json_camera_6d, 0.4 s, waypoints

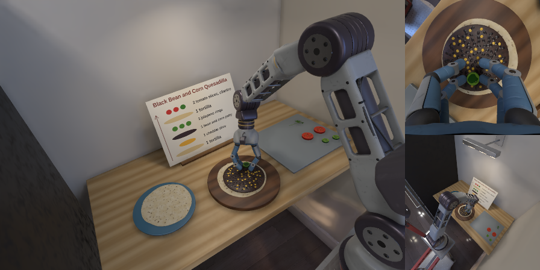R 168 116 907, 4 96 27, -95 -4 30, 23, tips 18 -20 147, 18 20 146, -18 20 147, -18 -20 147. Camera 698, -14 -81 -57
{"arm": {"position": [0.168, 0.116, 0.907], "rotation": [-0.300, 0.272, -0.914, -0.953, -0.043, 0.300], "gripper": 0.023, "thumb": [0.018, -0.020, 0.147], "index": [0.018, 0.020, 0.146], "middle": [-0.018, 0.020, 0.147], "ring": [-0.018, -0.020, 0.147]}}

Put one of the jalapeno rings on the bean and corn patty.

{"arm": {"position": [0.164, 0.128, 0.916], "rotation": [-0.300, 0.271, -0.915, -0.953, -0.049, 0.298], "gripper": 0.023, "thumb": [0.018, -0.019, 0.146], "index": [0.018, 0.020, 0.146], "middle": [-0.018, 0.018, 0.146], "ring": [-0.018, -0.018, 0.146]}}
